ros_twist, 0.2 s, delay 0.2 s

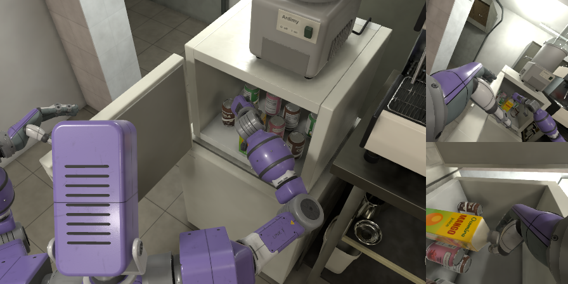R 663 -421 239, 53 -64 -55, 79 61 3, 24, tips 14 19 124, 15 74 125, 6 44 67, -10 42 59. L 453 107 474, -4 -94 -35, -98 10 -16, 96, tips 15 12 123, 21 -106 124, 4 -106 125, -13 -107 122. Camera -210 -175 1155, 63 -7 -77, -15 -99 -3

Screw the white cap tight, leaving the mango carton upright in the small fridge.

right_twist: {linear: {x: -0.019, y: 0.021, z: 0.015}, angular: {x: 0.00, y: 0.00, z: 0.00}}
right_gripper: {position: 0.026}
right_thumb: {thumb_x: 0.000, thumb_y: 0.000, thumb_z: 0.000}
right_index: {index_x: 0.000, index_y: 0.000, index_z: 0.000}
right_middle: {middle_x: 0.000, middle_y: 0.002, middle_z: 0.005}
right_ring: {ring_x: 0.000, ring_y: -0.001, ring_z: 0.006}
left_twist: {linear: {x: 0.000, y: 0.000, z: 0.000}, angular: {x: 0.00, y: 0.00, z: 0.00}}
left_gripper: {position: 0.096}
left_thumb: {thumb_x: 0.000, thumb_y: 0.000, thumb_z: 0.000}
left_index: {index_x: 0.000, index_y: 0.000, index_z: 0.000}
left_middle: {middle_x: 0.000, middle_y: 0.000, middle_z: 0.000}
left_ring: {ring_x: 0.000, ring_y: 0.000, ring_z: 0.000}
